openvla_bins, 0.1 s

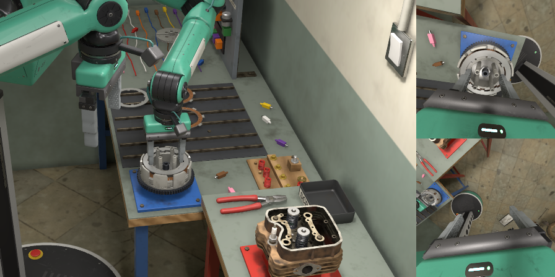R -176 -31 1162, -6 82 56, -20 54 -82, 110. L -108 50 1768, -6 83 56, -97 7 -21, 66. Base. Camera 1138, 5 -83 -56

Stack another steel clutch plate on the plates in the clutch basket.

128 128 128 128 128 128 255 129 128 128 128 128 128 130 128 128 128
